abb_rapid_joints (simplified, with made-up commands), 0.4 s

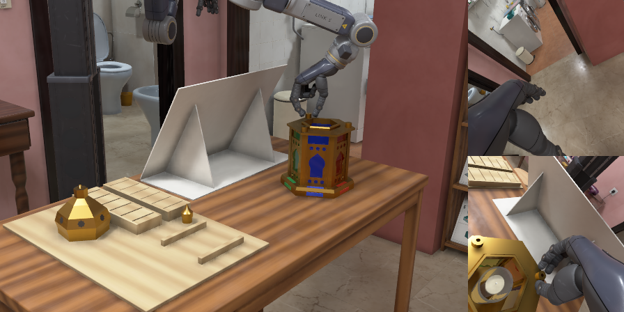R joints 9 66 -84 16 93 -103 -157, 514 -195 178, 0 1 -100, -96 28 0, 17, tips 15 31 124, 24 63 125, 6 63 125, -10 41 66, -21 39 60. L joints 79 20 -11 119 9 -102 -3, 243 550 354, 0 0 -100, -50 -86 0, 96, tips 15 12 123, 21 -106 124, 4 -106 125, -13 -107 122, -28 -104 102. Torso joints 791. Base. Camera 283 -1621 553, 3 94 -33, 100 -3 1
T_ROB_R: MoveAbsJ [9.0,66.5,-84.2,15.6,92.7,-102.9,-157.3], v10, fine, tool0;
T_ROB_R: g_MoveTo 17.1;
T_ROB_R: Set_thumb [15.2,30.8,124.1];
T_ROB_R: Set_index [23.7,62.8,124.8];
T_ROB_R: Set_middle [6.5,62.9,125.1];
T_ROB_R: Set_ring [-9.7,40.6,65.8];
T_ROB_R: Set_little [-21.5,39.2,59.7];
T_ROB_L: MoveAbsJ [79.4,20.2,-10.9,119.4,8.9,-102.2,-3.4], v10, fine, tool0;
T_ROB_L: g_MoveTo 96.0;
T_ROB_L: Set_thumb [15.1,12.0,123.1];
T_ROB_L: Set_index [21.1,-105.7,124.2];
T_ROB_L: Set_middle [4.0,-106.2,125.3];
T_ROB_L: Set_ring [-12.5,-106.9,121.5];
T_ROB_L: Set_little [-28.1,-104.4,102.2];
Set_torso [790.9];
Set_base [0.0,0.0,0.0];

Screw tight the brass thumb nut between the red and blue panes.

T_ROB_R: MoveAbsJ [8.5,66.5,-84.2,15.0,92.4,-102.9,-157.5], v10, fine, tool0;
T_ROB_R: g_MoveTo 12.7;
T_ROB_R: Set_thumb [15.2,34.8,124.1];
T_ROB_R: Set_index [23.7,59.8,124.8];
T_ROB_R: Set_middle [6.5,57.9,125.1];
T_ROB_R: Set_ring [-9.7,40.6,65.3];
T_ROB_R: Set_little [-21.3,39.2,59.9];
T_ROB_L: MoveAbsJ [79.4,20.2,-10.9,119.3,8.8,-102.2,-3.4], v10, fine, tool0;
